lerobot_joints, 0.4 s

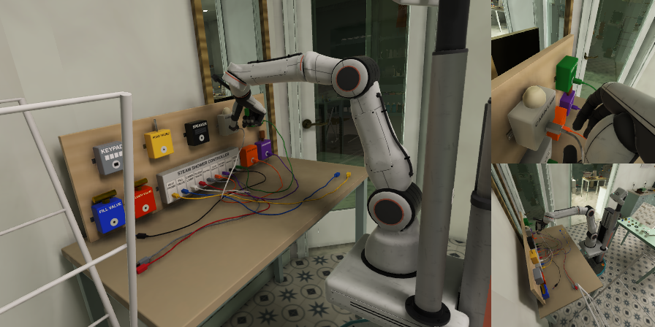R joints -1 12 80 -64 80 86, 718 -126 236, 45 0 -89, 1 -100 0, 16, tips 24 40 155, 24 93 157, 9 62 105, -14 57 94, -30 55 84. Torso joints 326. Base. Camera -161 821 485, 65 -70 -30, -75 -65 -10
{"j1.pos": -0.7, "j2.pos": 11.6, "j3.pos": 80.3, "j4.pos": -63.7, "j5.pos": 80.0, "j6.pos": 85.9, "grip.pos": 12, "thumb_x.pos": 23.9, "thumb_y.pos": 40.0, "thumb_z.pos": 154.8, "index_x.pos": 24.5, "index_y.pos": 92.9, "index_z.pos": 156.6, "middle_x.pos": 9.0, "middle_y.pos": 61.6, "middle_z.pos": 105.2, "ring_x.pos": -13.8, "ring_y.pos": 57.1, "ring_z.pos": 93.7, "little_x.pos": -30.4, "little_y.pos": 55.3, "little_z.pos": 84.5, "t1.pos": 326.5, "forward.pos": 0.0, "left.pos": 0.0, "turn_left.pos": 0.0}

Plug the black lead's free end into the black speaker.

{"j1.pos": -9.3, "j2.pos": 2.6, "j3.pos": 91.9, "j4.pos": -66.0, "j5.pos": 82.0, "j6.pos": 90.1, "grip.pos": 12, "thumb_x.pos": 24.0, "thumb_y.pos": 39.5, "thumb_z.pos": 154.8, "index_x.pos": 24.3, "index_y.pos": 93.0, "index_z.pos": 156.6, "middle_x.pos": 8.9, "middle_y.pos": 61.7, "middle_z.pos": 104.9, "ring_x.pos": -13.8, "ring_y.pos": 57.0, "ring_z.pos": 93.5, "little_x.pos": -30.2, "little_y.pos": 55.5, "little_z.pos": 84.6, "t1.pos": 326.4, "forward.pos": 0.2, "left.pos": 0.0, "turn_left.pos": 0.0}
